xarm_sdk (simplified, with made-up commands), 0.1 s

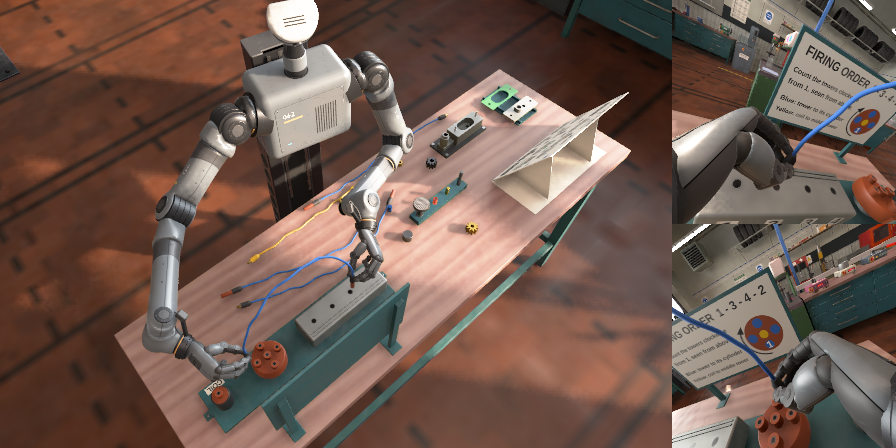R 621 -446 1035, 12 88 -45, 99 -12 3, 9, tips 14 31 123, 24 57 125, 6 55 125, -14 43 57. L 538 -74 1009, 35 -81 -47, -92 -39 -2, 8, tips 13 -31 123, 24 -57 124, 6 -55 124, -14 -43 56. Base. Camera 1117 -396 2282, -50 23 -83, 46 89 -3
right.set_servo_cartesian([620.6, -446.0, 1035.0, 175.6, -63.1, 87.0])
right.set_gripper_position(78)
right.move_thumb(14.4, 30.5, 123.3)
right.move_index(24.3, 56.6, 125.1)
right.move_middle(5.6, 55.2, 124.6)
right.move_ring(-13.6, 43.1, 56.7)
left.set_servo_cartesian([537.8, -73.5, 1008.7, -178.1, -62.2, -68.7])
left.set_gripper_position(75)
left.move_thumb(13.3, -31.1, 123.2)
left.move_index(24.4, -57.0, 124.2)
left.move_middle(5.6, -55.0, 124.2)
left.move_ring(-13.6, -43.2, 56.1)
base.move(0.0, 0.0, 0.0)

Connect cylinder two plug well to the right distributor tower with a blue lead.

right.set_servo_cartesian([628.6, -442.1, 1031.8, 176.1, -63.2, 86.2])
right.set_gripper_position(0)
right.move_thumb(17.9, 47.6, 118.2)
right.move_index(23.3, 46.2, 121.0)
right.move_middle(5.6, 47.2, 120.5)
right.move_ring(-13.4, 42.8, 56.7)
left.set_servo_cartesian([545.2, -74.4, 1006.2, -178.0, -62.7, -68.9])
left.set_gripper_position(0)
left.move_thumb(17.2, -46.1, 119.2)
left.move_index(23.4, -47.5, 120.7)
left.move_middle(5.6, -47.0, 120.2)
left.move_ring(-13.4, -42.4, 56.6)
base.move(-0.2, 0.0, 0.0)
